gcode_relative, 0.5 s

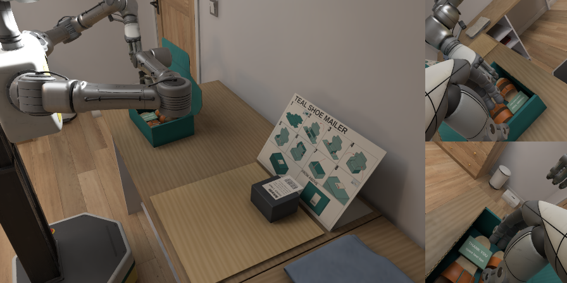R 494 67 165, 1 0 -100, -17 98 0, 40, tips 14 22 134, 25 78 136, 7 79 135, -11 79 132. L 502 288 265, 1 -5 -100, 17 98 -5, 31, tips 15 -27 134, 25 -75 135, 6 -74 135, -11 -75 132. Base. Camera 143 -1246 857, 37 73 -57, 89 -45 0

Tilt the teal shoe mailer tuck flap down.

T1 G91 G1 X20.9 Y-109.7 Z37.1 A-0.1 B0.1 C9.5 S36.7
T1 M100 (thumb) 0.2 5.1 -0.8
T1 M100 (index) -0.3 -2.4 -0.2
T1 M100 (middle) 0.0 -1.9 -0.3
T1 M100 (ring) 0.0 -1.6 0.1
T2 G91 G1 X10.7 Y-2.6 Z43.1 A1.9 B-0.3 C-16.0 S31.4
